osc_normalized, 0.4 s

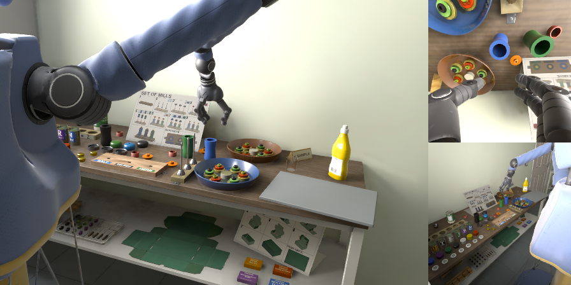R 707 -522 176, 36 -14 -92, 33 94 -1, 63, tips 0 -44 176, 15 42 178, -15 42 178. Base. Camera -792 -680 577, 94 10 -32, 12 -99 5

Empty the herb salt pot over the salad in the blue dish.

[0.144, 0.588, 0.021, 0.015, 0.038, 0.013, 0.18, 0.000, 0.000, 0.000, 0.000, 0.000, 0.000, 0.000, 0.000, 0.000, 0.000, 0.000, 0.000]
